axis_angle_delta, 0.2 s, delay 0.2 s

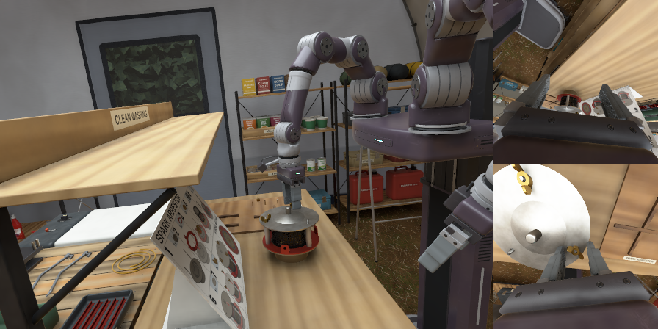R 403 15 920, 0 0 -100, 31 -95 0, 42. L 212 436 968, 24 -43 -87, 86 50 -1, 94. Base. Camera 554 886 1271, -2 -97 -23, -99 5 -10

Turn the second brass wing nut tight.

right position: 0.1 0.0 0.0; rotation: -0.75 0.66 -0.01 0.1; gripper: 0.0
left position: 0.0 0.0 0.0
base: 0.0 0.0 0.0
